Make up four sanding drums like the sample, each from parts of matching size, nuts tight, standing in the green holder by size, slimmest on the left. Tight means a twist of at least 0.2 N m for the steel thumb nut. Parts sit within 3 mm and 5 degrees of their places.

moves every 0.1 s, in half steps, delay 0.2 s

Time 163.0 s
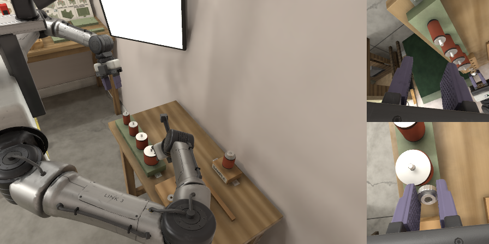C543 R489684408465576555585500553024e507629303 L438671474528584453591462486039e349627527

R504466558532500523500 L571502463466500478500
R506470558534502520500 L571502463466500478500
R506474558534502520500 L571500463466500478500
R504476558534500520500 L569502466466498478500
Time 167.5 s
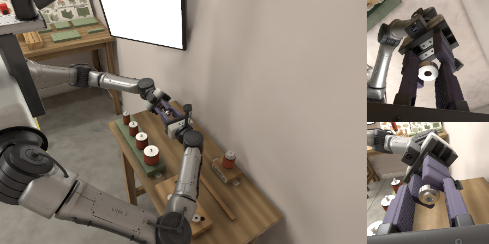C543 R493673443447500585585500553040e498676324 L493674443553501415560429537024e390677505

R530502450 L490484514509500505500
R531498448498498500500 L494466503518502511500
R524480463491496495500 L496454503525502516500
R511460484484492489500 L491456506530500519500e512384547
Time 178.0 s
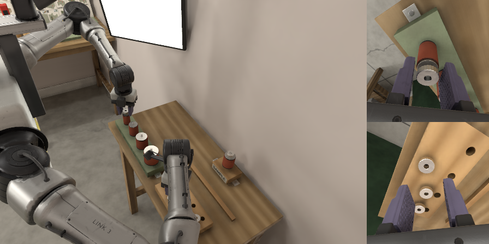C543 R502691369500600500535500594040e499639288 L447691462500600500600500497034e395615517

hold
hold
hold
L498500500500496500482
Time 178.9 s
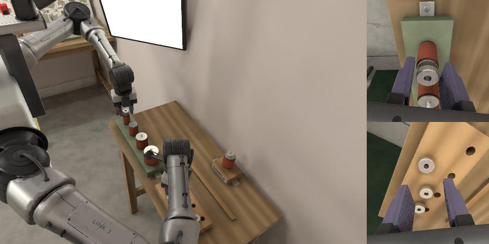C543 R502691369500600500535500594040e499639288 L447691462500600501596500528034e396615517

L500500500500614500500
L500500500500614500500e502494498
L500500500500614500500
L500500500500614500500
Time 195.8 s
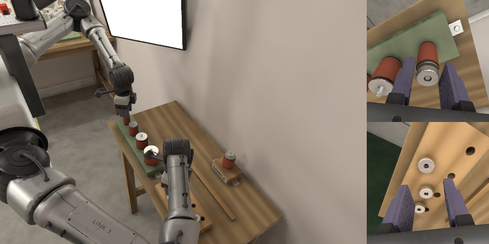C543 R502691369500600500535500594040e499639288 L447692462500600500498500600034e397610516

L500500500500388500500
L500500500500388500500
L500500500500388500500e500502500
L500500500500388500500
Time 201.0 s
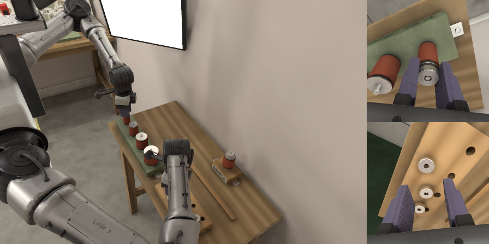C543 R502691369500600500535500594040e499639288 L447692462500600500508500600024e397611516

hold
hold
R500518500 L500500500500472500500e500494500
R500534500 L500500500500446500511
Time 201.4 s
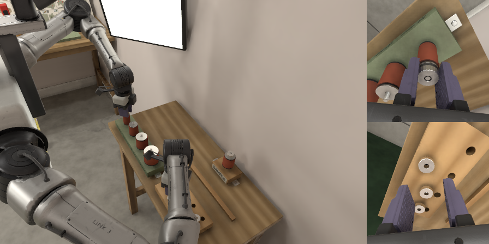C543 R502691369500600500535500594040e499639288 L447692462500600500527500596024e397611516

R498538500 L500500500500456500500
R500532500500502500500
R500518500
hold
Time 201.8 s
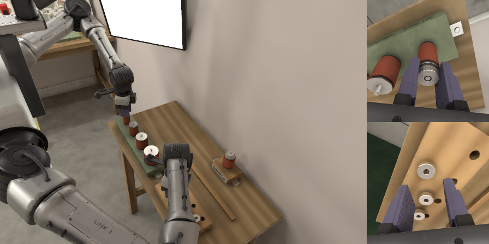C543 R502696369500600500535500594040e499641288 L447692462500600500501500600027e397610516

hold
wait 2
R492520501 L496474503
R487540504 L489448508500496500500
R487546504 L466436526500486500500e444460514
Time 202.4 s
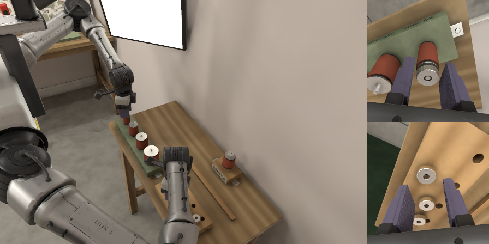C543 R502698369500600500536500593040e499643288 L447692462500600500500500600035e396610516

R492536503500500500476 L439440547500476502500
R498520500 L425444558500470500500
R500508500 L419448561500468500500
L417454561500468500500e365496520
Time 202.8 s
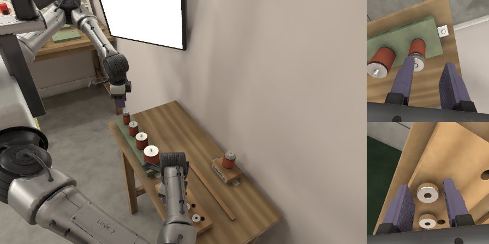C543 R500707370500600500536500593040e499646289 L439679469500600500488500599035e378603521

L418458563500470502500
L421468560500472502500
L426482556500474502500
L446504540500478500500e416548498
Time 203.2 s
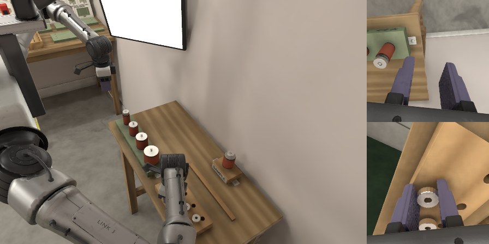C543 R500707370500600500536500593026e499646289 L424670481501600500469500595035e357603524

L468518526500484500500e453538498
L486518513500492502500e482518499
Le498506500
hold
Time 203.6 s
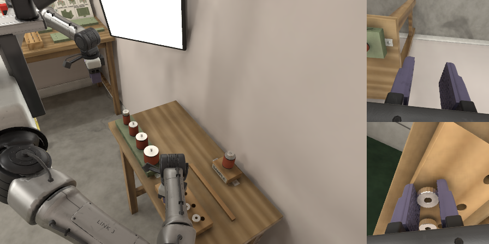C543 R500707370500600500536500593026e499646289 L412670490501600500453500588035e338612524

hold
R498474500500496500500
R497444505500492500500
R491420518500486500500
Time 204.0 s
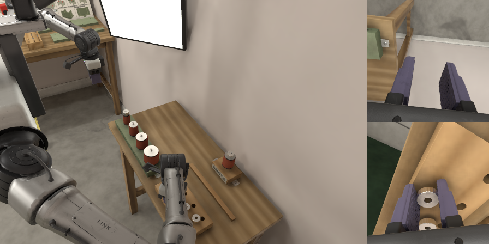C543 R500707370500600500536500593026e499646289 L411671490500600500453500588035e338612524

R482410536500480500500e522468531
R470418558500476500500e532470555
R459434576500474502500
R450454588500474502500
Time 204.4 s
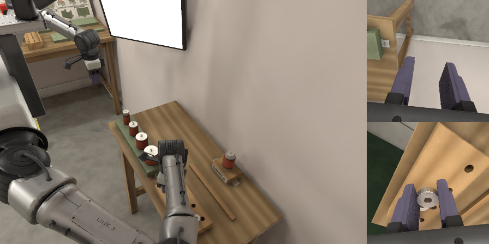C543 R497690375501600500525500597026e503639296 L411671490500600500453500588035e338612524

R446466595500476500500
R444480597500476500500
R444490599500474500500
R444496597500474500500
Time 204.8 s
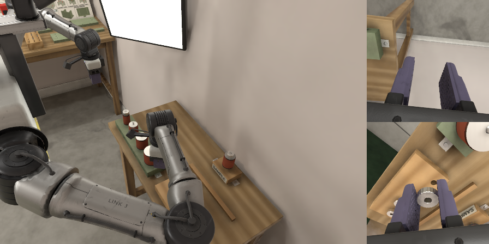C543 R488681391500600500509500600026e509639312 L412671490500600500453500588035e338612524

R444498597500476500500
R444500599502476502500
R444504599502476502500
R446506597502474500500e475498614
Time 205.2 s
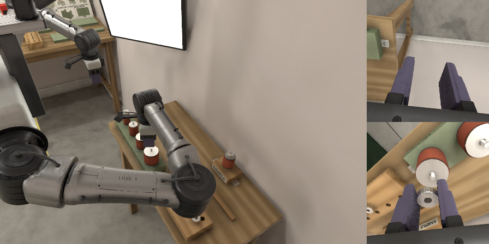C543 R476680412500600499490501599026e511640339 L412671490500600500453500588035e338612524

R446508597502474500500e470494609
R449514590502478500500e466506595
R455522579500480500500e464514582
R467528555500484500500e471514556
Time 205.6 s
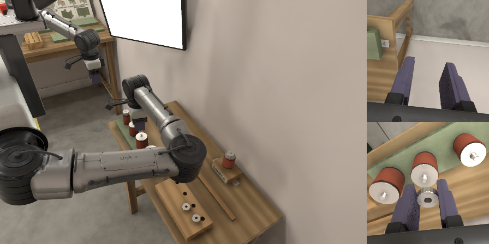C543 R465681433500600500472500596026e507640363 L411671490500600500453500588035e338612524

R481530532502488500500
R494520513
hold
hold
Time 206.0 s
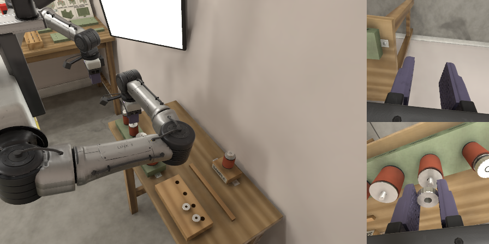C543 R457686446500600500460500592026e500643376 L411671490500600500453500588035e338612524

hold
R500504498
R502510498
R502512500
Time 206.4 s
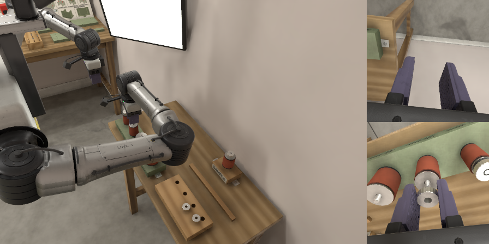C543 R457687446500600500460500591026e500644376 L411671490500600500453500588035e338612524

R500512500
R500512500
R500512500500506500500
R500508500500542500500
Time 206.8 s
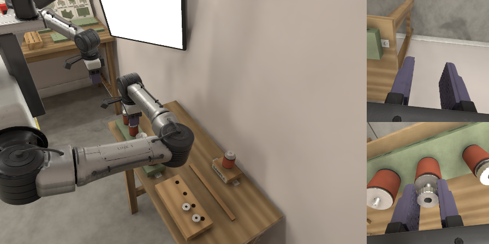C543 R458690446500600500460500591026e500645376 L411671490500600500453500588035e338612524

R500504500500582500500
R500500500500602500500
R500500500500606500500
R500500500500606500500
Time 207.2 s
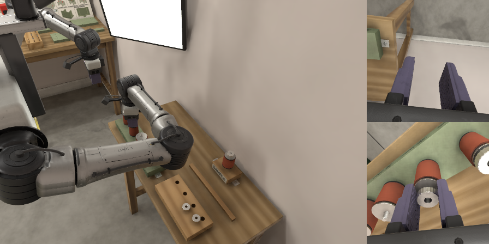C543 R457691446500600500498500600026e500648376 L411671490500600500453500588035e338612524

R500500500500606500500e496518499
R500500500500606500500
R500500500500606500500
R500500500500606500500
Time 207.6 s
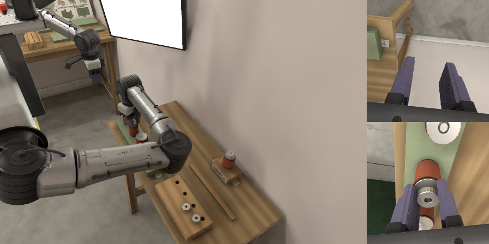C543 R457691446500600500569500573026e499652376 L411671490500600500453500588035e338612524

R500500500500606500500e494518499
R500500500500606500500e502494500
R500500500500606500500e502492502
R500500500500606500500
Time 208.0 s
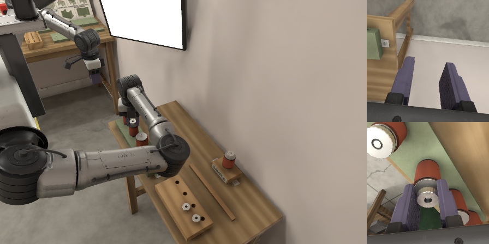C543 R457691446500600500600500494026e497655376 L411671490500600500453500588035e338612524

R500500500500606500500e500502500
R500500500500606500500e504490499
R500500500500606500500
R500500500500606500500e498508498
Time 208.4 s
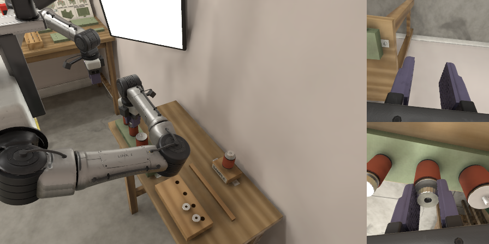C543 R457691446500600500574500433026e497656376 L411671490500600500453500588035e338612524

R500500500500606500500e502492502
R500500500500608500500
R500500500500606500500e496512499
R498500500500606500500
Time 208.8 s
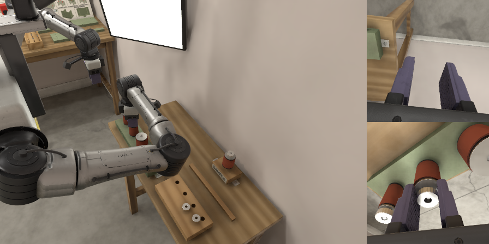C543 R457691446500600500505500400026e497655376 L411671490500600500453500588035e338612524

R500500500500600500500
R500500500500564500500
R500500500500524500500
hold
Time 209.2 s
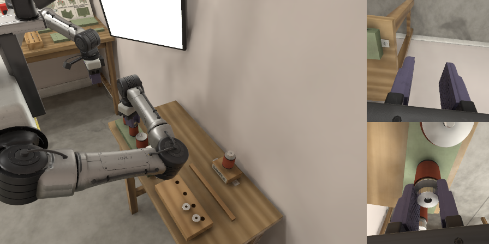C543 R457691446500600500437500422026e496659375 L411671490500600500453500588035e338612524

hold
R500500500500500500510
R500500500500500500508
hold
hold
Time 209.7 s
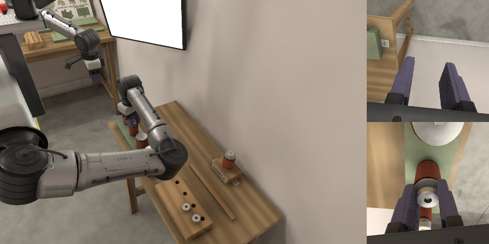C543 R457691446500600500434500425028e496660375 L411671490500600500453500588035e338612524

R500500500500492500500
R500500500500454500500
R500500500500414500500e511474502
R500500500500392500500
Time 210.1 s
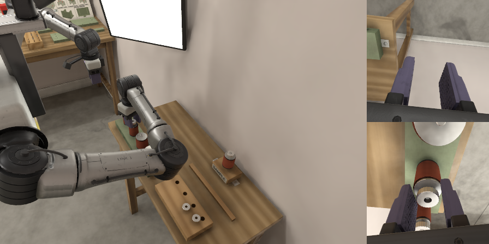C543 R457691446500600500439500421034e496660375 L411671490500600500453500588035e338612524

R500500500500388500500
R500500500500386500500
R500498500500388500500
R500500500500388500500e507472503
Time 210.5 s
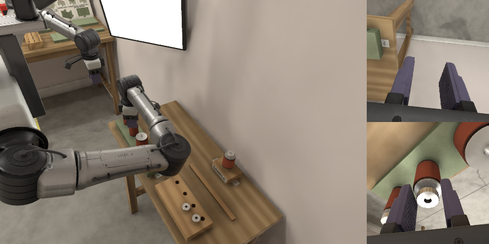C543 R457691446500600500512500401034e498655376 L412671490500600500453500588035e338612524

R500500500500388500500
R500500500500388500500
R500500500500386500500
R500500500500388500500
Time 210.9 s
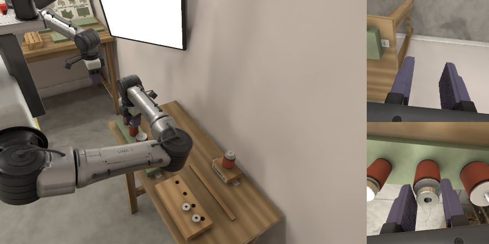C543 R457691446500600500581500441034e499650376 L412671490500600500453500588035e338612524

R500498500500388500500
R500500500500388500500
R500500500500388500500e503478504
R500500500500386500500
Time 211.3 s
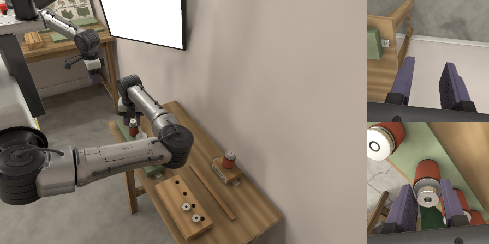C543 R457691446500600500598500519034e500646376 L411671490500600500453500588035e338612524

R500500500500386500500
R500500500500388500500
R500498500500388500500
R500500500500388500500
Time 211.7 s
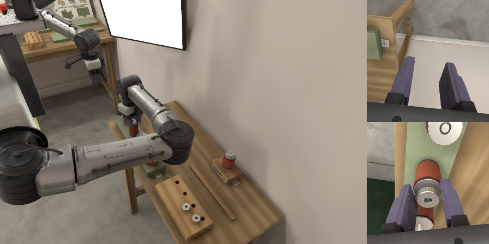C543 R457691446500600500543500590034e501642377 L411671490500600500453500588035e338612524

R500500500500386500500e502480502
R500500500502388500500
R500498500502388500500
R500500500500388500500
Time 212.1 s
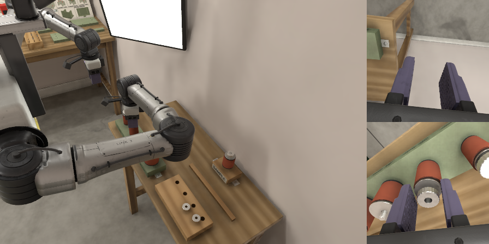C543 R457691446500600500473500596034e501639377 L411671490500600500453500588035e338612524

R500500500500388500500
R500500500500388500500
R500500500500388500500
R500500500500386500500e500486502
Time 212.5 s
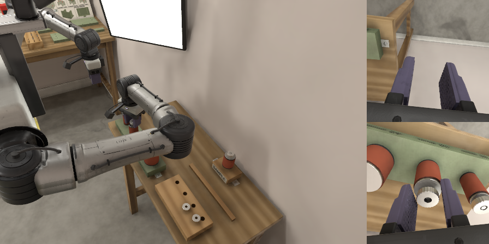C543 R457691446500600500411500545034e501637377 L411671490500600500453500588035e338612524

R500500500500394500482
R500500500500430500500
R500500500500476500500
R500500500500536500500
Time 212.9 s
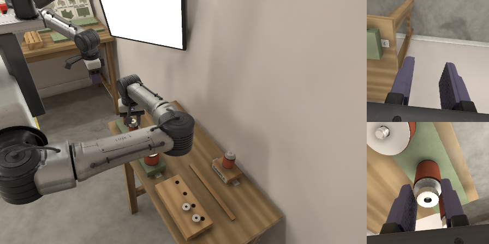C543 R457691446500600500405500470034e501635378 L411671490500600500453500588035e338612524

R500500500500586500500
R500500500500610500500e502502498
R500500500500616500500
R500500500500614500500
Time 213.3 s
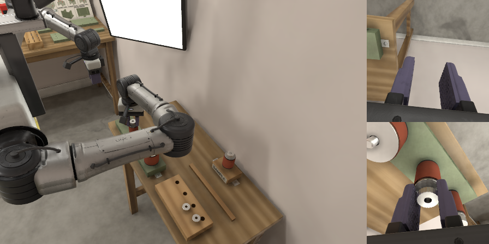C543 R457691446500600500400500504025e501636378 L411671490500600500453500588035e338612524

R500500500500612500500
R500500500500614500500
R500500500500616500500
R500500500500614500500
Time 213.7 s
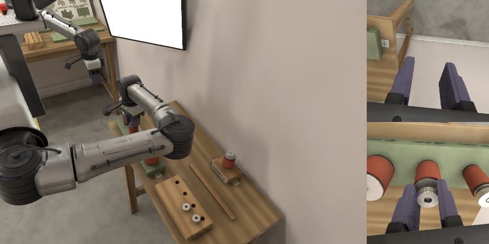C543 R457691446500600500436500577025e501637377 L411671490500600500453500588035e338612524

R500500500498614500500e498510500
R500500500498614500500
R500500500500614500500
R500500500500614500500
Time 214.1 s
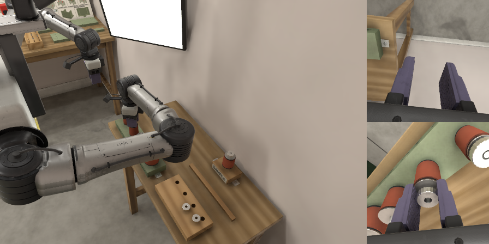C543 R457691446500600500514500599025e501640377 L411671490500600500453500588035e338612524

R500500500500614500500e500510498
R500500500498614500500
R500500500500614500500
R500500500500614500500
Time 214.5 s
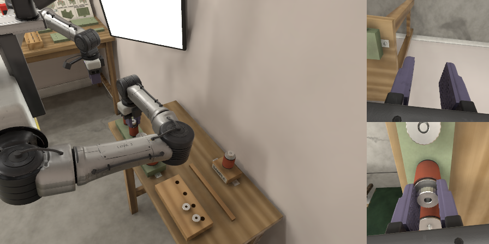C543 R457691446500600500583500556025e500643377 L411671490500600500453500588035e338612524

R500500500500616502500
R500500500500614502500
R500500500500614500500e498512498
R500500500500614500500
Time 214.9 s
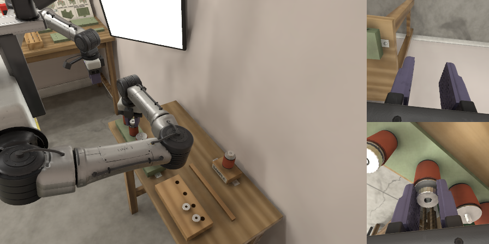C543 R457691446500600500597500476025e500647376 L411671490500600500453500588035e338612524

R500500500500614500500
R500500500500614500500
R500500500500614500500
R500500500500614500500
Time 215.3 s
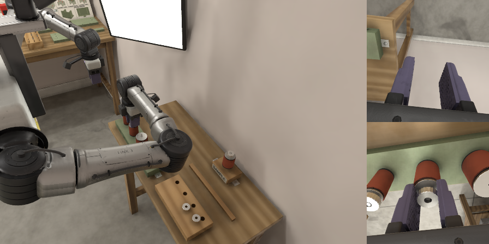C543 R457691446500600500548500412025e499651376 L411671490500600500453500588035e338612524

R500500500500614500510e493522497
R500500500500614500508
R500500500500606500500
R500500500500568500500
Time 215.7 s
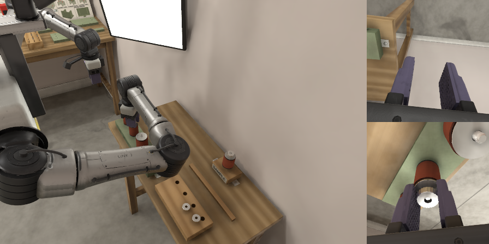C543 R457692446500600500466500406025e497656376 L411671490500600500453500588035e338612524

hold
hold
hold
hold
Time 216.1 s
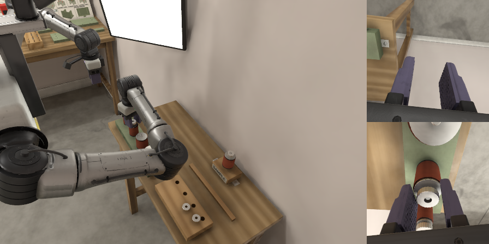C543 R457692446500600500432500427033e496660375 L411671490500600500453500588035e338612524

hold
R500500500500454500500
R500500500500408500500
R500498500500388500500e512470500
R500498500500388500500
R500500500500388500500
